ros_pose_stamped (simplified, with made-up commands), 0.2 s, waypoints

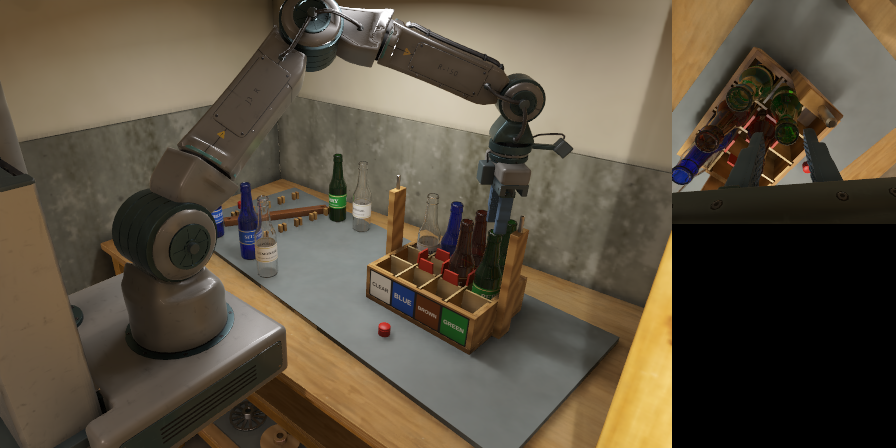R 551 -285 1089, 0 1 -100, -76 -65 -1, 38. Base. Camera -243 -594 1477, 67 59 -44, 66 -75 0
pose: {position: {x: 0.5512, y: -0.2850, z: 1.0894}, orientation: {x: -0.909, y: 0.416, z: 0.002, w: 0.004}}
gripper: {position: 0.0378}
base: {forward: 0.0000, left: 0.0000, turn_left: 0.000}

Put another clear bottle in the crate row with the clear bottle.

pose: {position: {x: 0.5639, y: -0.2512, z: 1.1243}, orientation: {x: -0.909, y: 0.416, z: 0.003, w: 0.004}}
